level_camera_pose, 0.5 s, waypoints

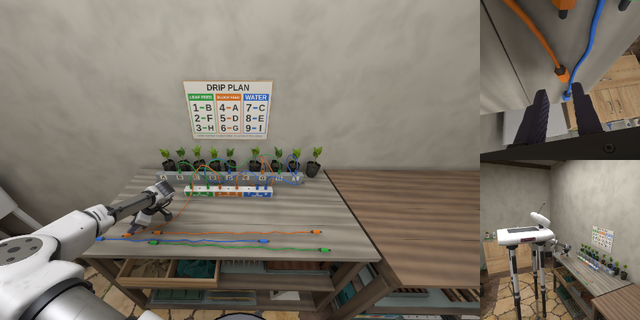R -437 590 383, -68 71 -17, 24 -1 -97, 27. Base. Head 0 34. Camera 1436, 0 57 83, 100 0 0
R391647346432571483524499403027 B500500500 E500500

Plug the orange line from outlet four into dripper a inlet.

R387655344432570479529499404000 E501500
